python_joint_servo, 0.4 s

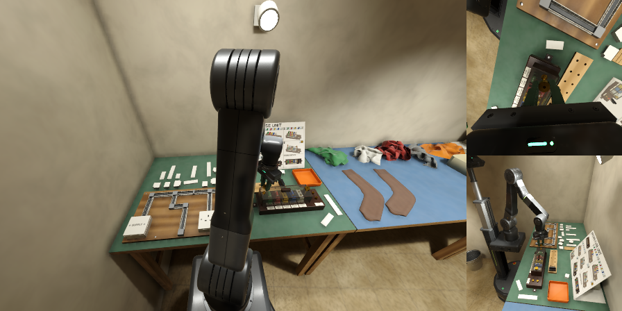R joints 20 26 104 0 50 -140, 400 -191 145, 0 0 -100, 87 50 0, 22. Torso joints 469. Base. Camera -83 -7 704, 79 -6 -61, -7 -100 0
arm.servo_j([0.344, 0.449, 1.822, 0.002, 0.876, -2.437])
arm.gripper.move(0.022)
torso.move(0.469)
base.move(0.000, 0.000, 0.000)

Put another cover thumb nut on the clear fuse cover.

arm.servo_j([0.346, 0.473, 1.834, 0.005, 0.838, -2.441])
arm.gripper.move(0.013)
